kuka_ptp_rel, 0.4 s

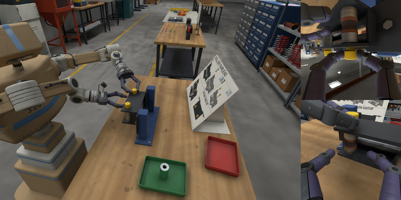R joints 121 -5 -109 98 -48 -50 -107, 545 86 103, 87 41 -28, 42 -91 0, 65, tips 0 -41 146, 0 41 146. L joints 97 41 -65 97 -51 -6 6, 587 112 158, 62 -66 -41, 73 68 0, 19, tips 0 17 145, 0 -18 146. Torso joints 321. Base. Camera 816 -610 627, -16 80 -57, 98 21 3

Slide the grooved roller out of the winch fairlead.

R: PTP_REL {A1 -0.62, A2 -1.55, A3 -2.55, A4 -6.97, A5 6.87, A6 3.58, A7 -5.86}
R: GRIP(50.9)
R: SET_thumb({thumb_x 0.0, thumb_y 5.8, thumb_z 0.0})
R: SET_index({index_x 0.0, index_y -5.2, index_z 0.0})
L: PTP_REL {A1 1.84, A2 -0.56, A3 0.52, A4 -0.65, A5 -1.69, A6 0.63, A7 1.07}
L: GRIP(4.0)
